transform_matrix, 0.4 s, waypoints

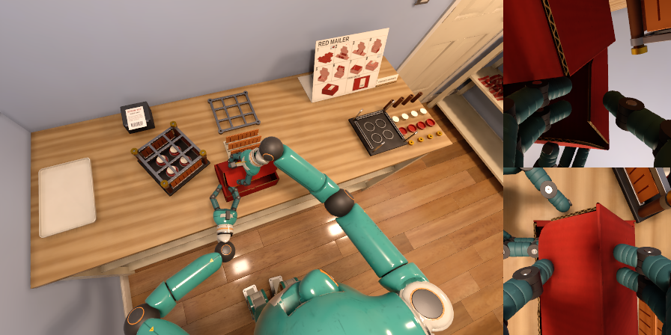R 578 69 175, 18 39 -90, 98 5 22, 52, tips 0 -38 145, 12 30 146, -12 33 146. L 547 121 112, 96 -29 -7, 29 91 29, 27, tips 0 22 145, 12 -21 146, -12 -21 147. Base. Camera 266 184 974, 36 -20 -91, -33 -94 8
right matrix: -0.132 0.975 0.178 0.578 0.920 0.054 0.389 0.069 0.370 0.216 -0.904 0.175; gripper: 0.052; thumb: 0.000 -0.038 0.145; index: 0.012 0.030 0.146; middle: -0.012 0.033 0.146
left matrix: 0.021 0.294 0.955 0.547 0.292 0.912 -0.288 0.121 -0.956 0.285 -0.067 0.112; gripper: 0.027; thumb: 0.000 0.022 0.145; index: 0.012 -0.021 0.146; middle: -0.012 -0.021 0.147
base: 0.000 0.000 0.000

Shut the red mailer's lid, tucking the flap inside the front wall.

right matrix: -0.184 0.926 0.328 0.574 0.919 0.044 0.391 0.068 0.348 0.374 -0.860 0.164; gripper: 0.034; thumb: 0.000 -0.031 0.145; index: 0.012 0.028 0.146; middle: -0.012 0.028 0.146
left matrix: 0.023 0.293 0.956 0.471 0.292 0.913 -0.287 0.165 -0.956 0.285 -0.065 0.134; gripper: 0.033; thumb: 0.000 0.026 0.145; index: 0.012 -0.025 0.146; middle: -0.012 -0.025 0.147
